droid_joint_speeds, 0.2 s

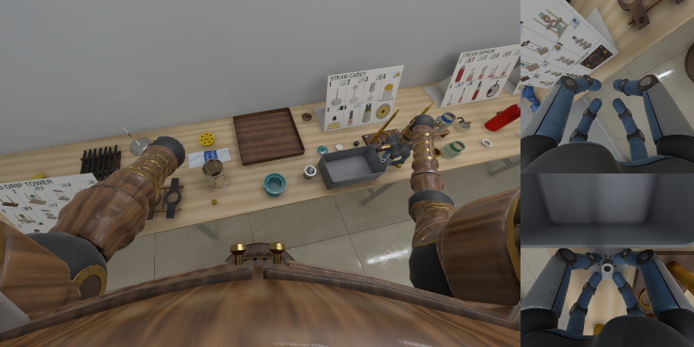R joints 62 41 -51 55 31 -85 12, 631 -672 25, 0 0 -100, 83 -56 0, 37, tips 0 -29 179, 28 0 179, 0 28 178, -29 0 179. L joints 1 55 124 140 -15 -106 -35, 205 609 213, 37 31 -87, 33 -93 -19, 38, tips 0 29 179, 29 0 179, 0 -29 179, -29 0 179. Torso joints 526. Base. Camera 99 -3 950, 45 -1 -89, -2 -100 0

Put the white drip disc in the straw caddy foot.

[0.00, 0.00, 0.00, -0.01, 0.00, 0.01, 0.00, 0.91, 0.000, 0.045, 0.000, -0.047, 0.000, 0.000, 0.000, -0.042, 0.000, 0.047, 0.000, 0.000, 0.00, 0.00, 0.00, 0.00, 0.00, 0.00, 0.00, 0.81, 0.000, 0.000, 0.000, 0.000, 0.000, 0.000, 0.000, 0.000, 0.000, 0.000, 0.000, 0.000, 0.000, 0.000, 0.000, 0.00]
